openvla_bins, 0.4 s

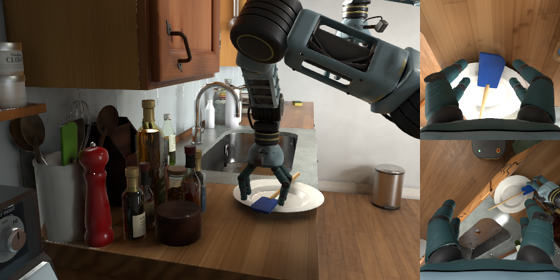R 361 -171 945, 0 98 22, -87 11 -48, 112, tips 19 -66 131, 19 66 131, -19 66 131, -19 -66 131. L 134 136 909, 0 97 24, -93 -9 34, 75, tips 19 46 131, 19 -45 131, -19 -46 131, -19 45 131. Camera 397, 0 -98 -22

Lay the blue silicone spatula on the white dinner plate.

128 128 128 128 128 128 255 128 128 128 128 128 128 128 128 128 128 128 128 138 84 100 128 128 128 170 128 128 128 128 128 128 128 128 128 128 128 128
